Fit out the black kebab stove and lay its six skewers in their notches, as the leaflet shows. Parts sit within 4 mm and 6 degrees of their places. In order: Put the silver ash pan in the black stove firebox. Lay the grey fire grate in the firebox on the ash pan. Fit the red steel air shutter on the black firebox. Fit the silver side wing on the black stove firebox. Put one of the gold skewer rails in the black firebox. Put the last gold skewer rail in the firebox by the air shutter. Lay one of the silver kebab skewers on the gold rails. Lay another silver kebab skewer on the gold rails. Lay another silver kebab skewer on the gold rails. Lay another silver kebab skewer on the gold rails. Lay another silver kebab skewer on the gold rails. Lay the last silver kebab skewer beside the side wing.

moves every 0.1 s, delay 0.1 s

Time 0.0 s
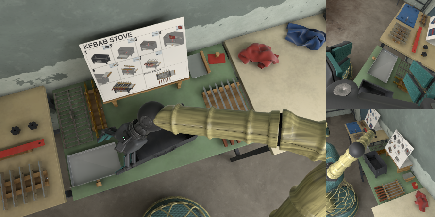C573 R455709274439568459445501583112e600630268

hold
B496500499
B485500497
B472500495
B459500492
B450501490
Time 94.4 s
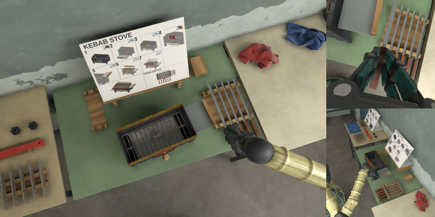C573 R567754301487590541595500530016e683727231

R456485477500498500500e471496536
R453488478e467494538
R451492478500499500500
R451494479500499500500
R452496480500499500500
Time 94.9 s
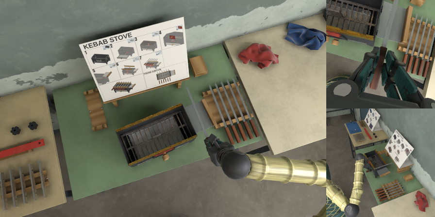C573 R543746289486590541595500532016e666724251

R452497480500499500500
R451498480500499500500e452493535
R451500480500498500500e448496533
R452502480
R452502480
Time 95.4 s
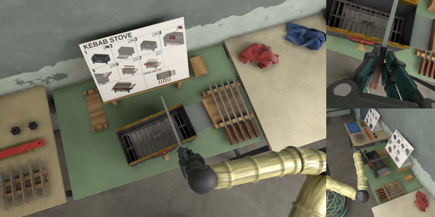C573 R514745277486591540594499534016e634719274

R452503479501499500500e445493524
R452505479501498500500e445498522
R453507479500498501500e449488516
R456508479e452477510
R460509480500499501500e455485508
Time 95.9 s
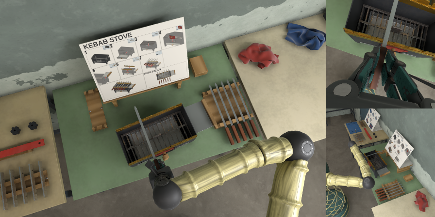C573 R490748266485591540593499536016e610715283

R469508484500498500500e464496507
R480506490
R491503495
R497500498
R499499499
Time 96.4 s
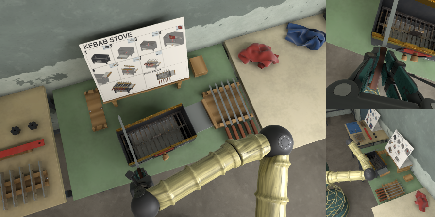C573 R475752259485591539593499538016e593711286

hold
hold
hold
R501500500
hold
hold
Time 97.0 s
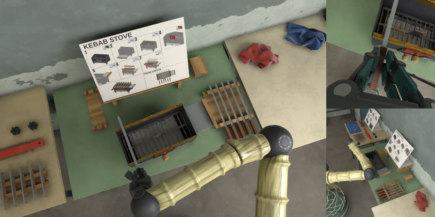C573 R475752259484591539593500538016e593711286

hold
R500505499501500502500
R500510499501499502500
R500511499
R500509500500500501500
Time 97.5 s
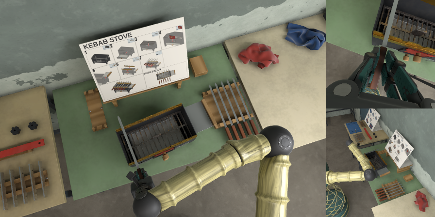C573 R475755259482590539592501539016e594713287

R499508499
R500508499
hold
hold
hold
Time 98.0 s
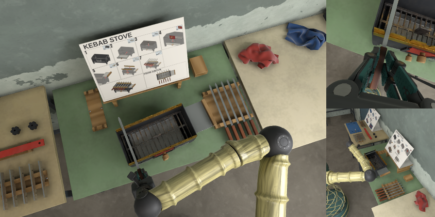C573 R475758259482590539592502538016e594714287

R500500500500500500510
R500500500500500500504
hold
hold
hold
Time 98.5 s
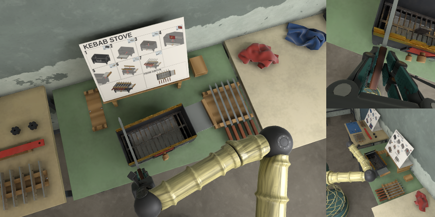C573 R475758259482590539592502538020e595714287

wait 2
R501490495
R504479491e501490499
R508474490e504489498
R513476492
R523482499
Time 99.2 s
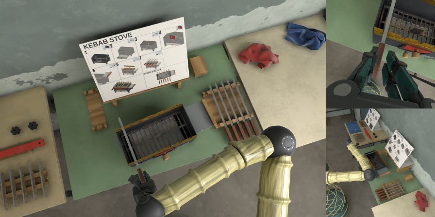C573 R479748255482590539592502539020e597709286

R533488506
R542496512500501500500e550506488
R545502517e556513485
R546507520e558516481
R546509521e559515477
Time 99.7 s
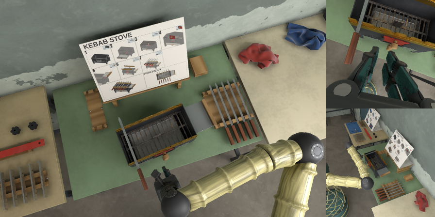C573 R499746261482590540593502538020e617711280

R546511521500501499500e557514474
R545512521e555514471
R544513521500501500500e552516468
R544514522e550516465
R543514522500501500500e546514464
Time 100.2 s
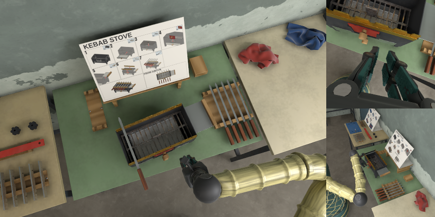C573 R526754274483590540593502536020e655722261

R543514522e544513462
R543515522500501500500
R543515522
R543516522501502499500
R542515522
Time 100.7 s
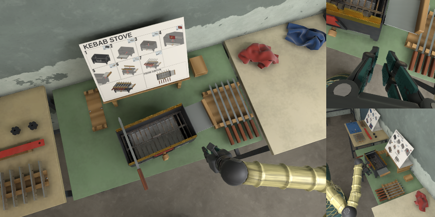C573 R551762287484590541594501535020e676727240

R541515523500503500500
R541516523501503500500
R540519524501503500500
R538521524501503500500
R531525524
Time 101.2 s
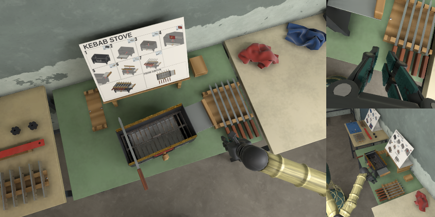C573 R571771299486590542595501530020e687730225

R523527523501501499500
R512524517
R503518511500501500500
R499509504
R498502501
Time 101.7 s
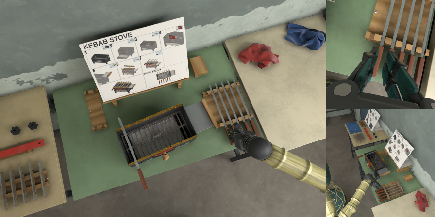C573 R580784309487590542596500528020e689731220

hold
hold
hold
hold
R497508503
R495517506500499500500
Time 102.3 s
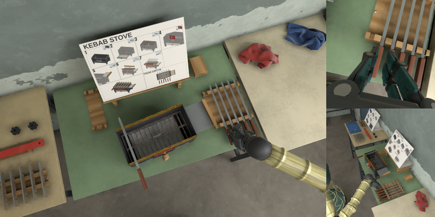C573 R580784309487590543596500528020e689731220

R497520507
R498517507
R498514506
R497512506
R498507503
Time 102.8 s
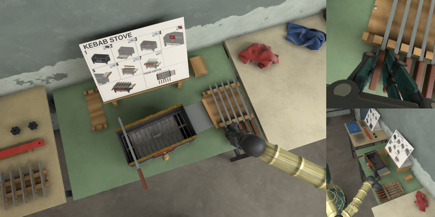C573 R578794313487590542596500529020e687732224

hold
hold
R500499500
hold
hold
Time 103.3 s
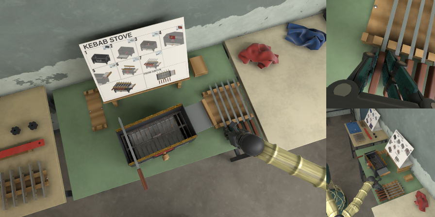C573 R578795313487590542596500529020e687732225

R500499499500500499480
hold
R499500500
R499500500
hold
hold
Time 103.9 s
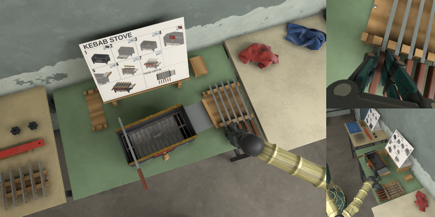C573 R578795313487590542596499529016e686732225

R499488500
R499475499
R498461499
R496453498
R492450496
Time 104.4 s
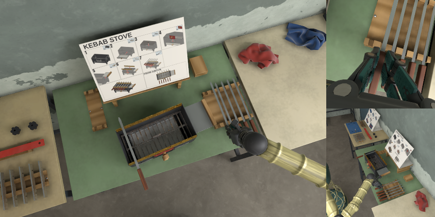C573 R578782313487590542596500529016e687731225

R488450493
R482452489
R475455486500499500500e489495519
R468462483e485496524
R463471479500499500500
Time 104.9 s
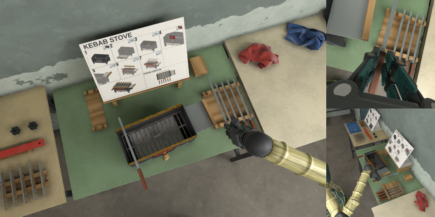C573 R567755306487590542595500530016e681728233

R458479476500498500500
R455484475
R454489475500499500500e471494534
R454492475500498500500
R454496475
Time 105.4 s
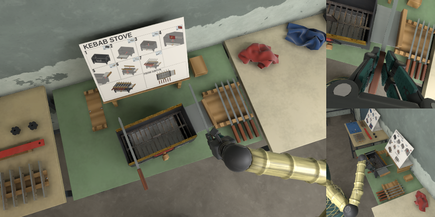C573 R543747293486590542595500532016e666723251

R454496475501499500500
R453497476500499500500
R452498476500498500500e456491533
R453500477500498500500e452495532
R453502478500498500500
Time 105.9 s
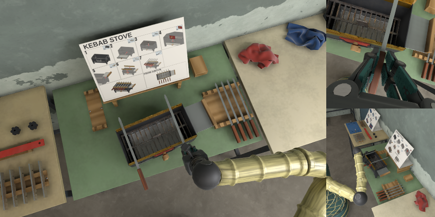C573 R517746280485590541594500534016e643718269

R453505479500498500500
R453506479
R454507480501498500500e448497522
R458507482e452501519
R468507486500498501500e464501512
